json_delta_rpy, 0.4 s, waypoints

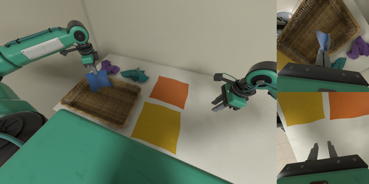R 489 -223 201, 0 11 -99, 100 0 0, 31. L 445 427 242, 0 0 -100, 81 59 0, 2. Base. Head 22 52. Camera 124 29 623, 57 23 -79, 38 -93 0

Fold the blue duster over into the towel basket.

{"right": {"position": {"x": 0.1, "y": -0.1, "z": -0.1}}, "left": {"position": {"x": 3.8, "y": 20.1, "z": -1.7}, "rotation": {"roll": -0.1, "pitch": 0.2, "yaw": -16.5}, "grip": 0.00}, "base": {"forward": -0.3, "left": 0.1, "turn_left": 0.0}}
